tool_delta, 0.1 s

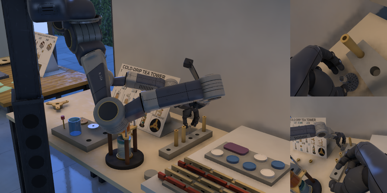R 114 452 1148, -62 64 45, 58 0 81, 13, tips 15 27 124, 16 67 125, 6 43 74, -10 40 66, -21 39 59. L 203 720 1544, 0 100 0, -80 0 -60, 29, tips 15 -25 124, 24 -69 126, 6 -69 125, -10 -40 66, -21 -39 60. Base. Camera 772, -1 35 94, 100 2 0

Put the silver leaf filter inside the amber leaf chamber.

R500500500500500500500t500500500i500499500m500500500r500500500l500500500 L500500504500500500501t500500500i500499500m500500500r500500500l500500500 B500500500
